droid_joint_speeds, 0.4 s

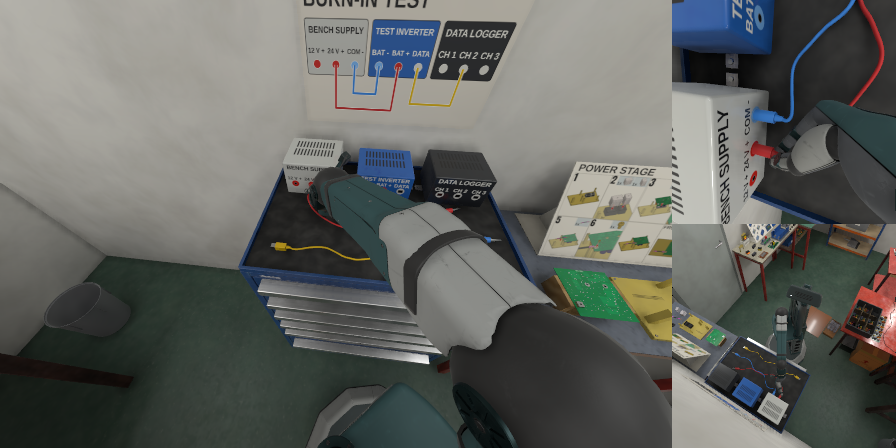R joints -78 25 88 28 156, 202 679 1000, -5 96 -28, 28 -26 -92, 0, tips 14 40 125, 16 53 126, 6 44 64. Torso joints 493. Base. Head 55 50. Camera -16 238 1440, 37 53 -77, 82 -57 0

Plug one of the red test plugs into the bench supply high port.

[-0.01, 0.01, 0.00, 0.00, 0.00, 1.00, 0.000, 0.000, 0.000, 0.000, 0.000, 0.000, 0.000, 0.000, 0.000, 0.000, 0.000, 0.000, 0.000, 0.00, 0.00]
